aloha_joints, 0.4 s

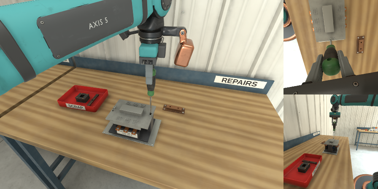R joints 18 -6 89 0 96 63, 563 -166 268, 1 0 -100, 99 15 1, 31. Base. Camera 146 -290 515, 76 28 -59, 34 -94 -2
[0.320, -0.100, 1.557, 0.004, 1.675, 1.098, 0.28, 0.000, 0.000, 0.000]

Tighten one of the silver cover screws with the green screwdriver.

[0.319, -0.091, 1.552, 0.004, 1.679, 2.078, 0.00, 0.000, 0.000, 0.000]
